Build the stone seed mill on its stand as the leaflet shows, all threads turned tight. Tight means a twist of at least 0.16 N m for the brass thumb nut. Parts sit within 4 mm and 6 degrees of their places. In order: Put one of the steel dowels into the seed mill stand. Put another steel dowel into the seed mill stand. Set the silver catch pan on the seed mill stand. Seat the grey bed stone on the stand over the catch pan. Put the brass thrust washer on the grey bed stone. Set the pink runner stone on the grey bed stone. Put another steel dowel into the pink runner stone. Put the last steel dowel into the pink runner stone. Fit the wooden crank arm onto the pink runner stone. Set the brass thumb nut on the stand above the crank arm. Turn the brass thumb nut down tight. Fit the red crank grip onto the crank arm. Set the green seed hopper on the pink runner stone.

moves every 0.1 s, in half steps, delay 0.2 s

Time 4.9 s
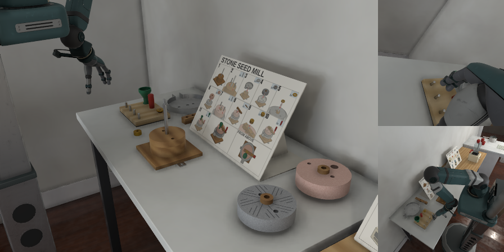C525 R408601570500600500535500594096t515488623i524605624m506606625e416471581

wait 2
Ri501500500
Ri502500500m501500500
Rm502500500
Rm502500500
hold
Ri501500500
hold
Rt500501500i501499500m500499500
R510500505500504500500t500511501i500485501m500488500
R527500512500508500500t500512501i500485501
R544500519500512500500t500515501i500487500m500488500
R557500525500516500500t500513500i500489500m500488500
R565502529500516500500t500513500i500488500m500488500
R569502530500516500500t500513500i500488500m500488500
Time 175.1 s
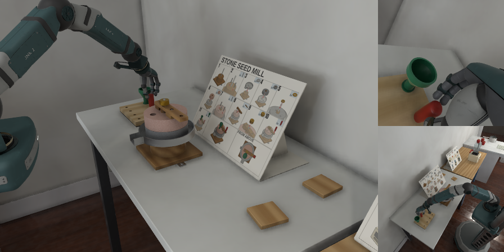C525 R452625603500600500548500588022t515528624i524565625m506566625e405528509

Rt501513496i499496498m500496498
Rt502518495i499491498m500491497
Ri499491498
Rt501514496
Ri499491497
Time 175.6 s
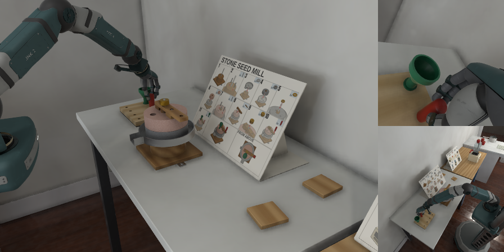C525 R452626603500600500548500588017t515532623i523564625m506564625e405528509

hold
R500496500
R500482500
R502466499
R507452496
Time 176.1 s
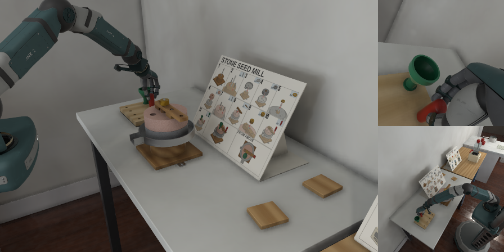C525 R452624603500600500548500588017t515531624i524563625m506564625e405528508

R515444487500502500500
R525440462500506500500
R533440436500510500500
R534442419500512500500
R536448412498514501500
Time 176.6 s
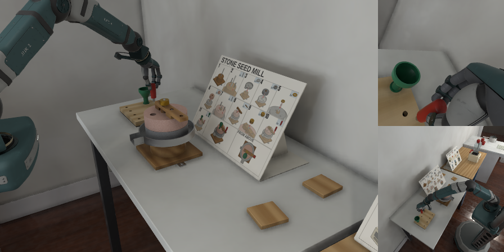C525 R457610595500600500552499586017t515531624i524563625m506564625e405518501

R535454410498514501500
R537458408498514501500
R536460406500514500500
R536460406500514500500
R535462404498516501500
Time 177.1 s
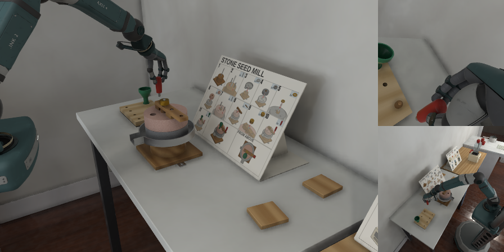C525 R466598571500600501562499578017t515531624i524563625m506564625e403504485

R535464402498516501500
R535466402498516501500
R534468400498518501500
R534470400500518500500
R532470401500518500500
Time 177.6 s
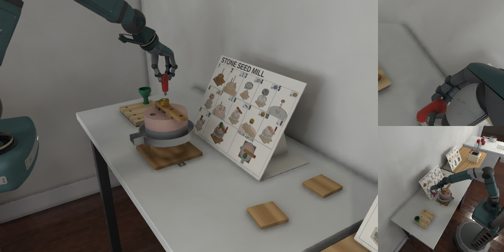C525 R475588546500600500574500568017t515531624i524563625m506564625e398495470

R531472399498520501500
R533476396498520501500
R533478396498520501500
R531478397498522501500
R530482395500522500500
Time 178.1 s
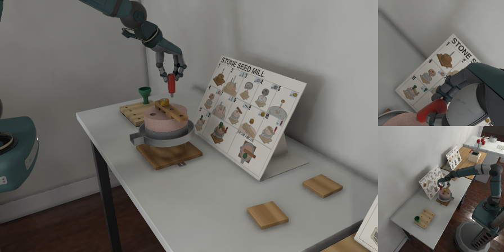C525 R482581519500600500585500553017t515531624i524563625m506564625e393490458

R528486394499522498500
R524496397498520501500
R519504407498518501500
R511514433498514501500
R505518458500508500500
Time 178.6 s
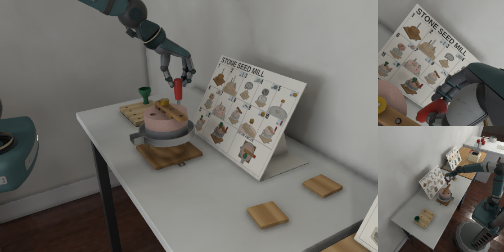C525 R488579493500600500593500536017t515531624i524563625m506564625e388488451

R501514478
hold
R501500496500500500500
hold
R500502500
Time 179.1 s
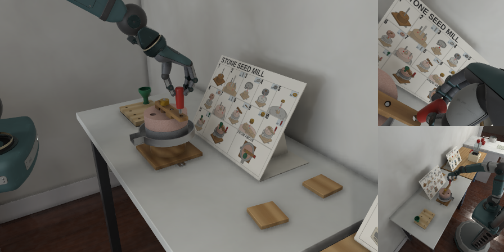C525 R489581488500600500595500532017t515531624i524563625m506564625e388488450

R501506502
R501510504499498498500
R503512503
R501512502
R500512500
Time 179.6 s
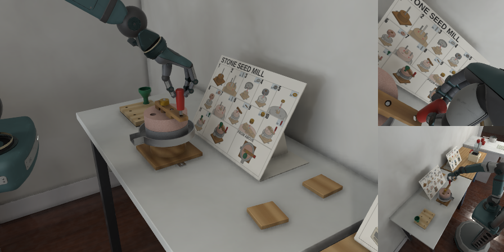C525 R489583488501600500595499533017t515531624i524563625m506564625e390489451

R500514500
R500516500
R500518500
hold
hold
